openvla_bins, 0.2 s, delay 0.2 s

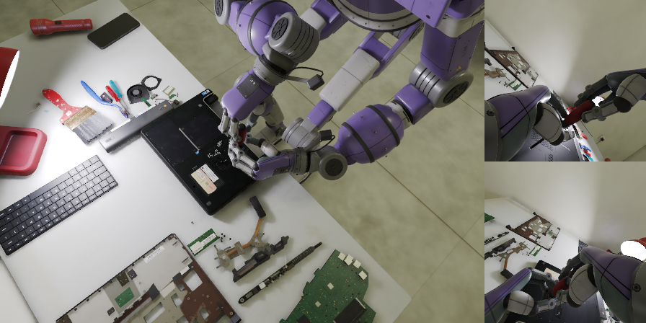R -2 -67 745, -8 49 87, -83 44 -33, 15, tips 15 31 124, 25 61 126, 6 61 125, -10 43 56. L -14 -44 789, -80 -56 24, 60 -67 45, 9, tips 16 -30 125, 22 -54 125, 4 -54 125, -11 -35 99. Base. Camera 788, 8 -45 -89

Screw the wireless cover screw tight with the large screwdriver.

128 128 127 129 127 123 64 128 125 128 128 131 128 128 131 128 128 128 128 128 128 128 128 128 128 25 128 128 128 128 128 128 128 128 128 130 129 129 128 128 128
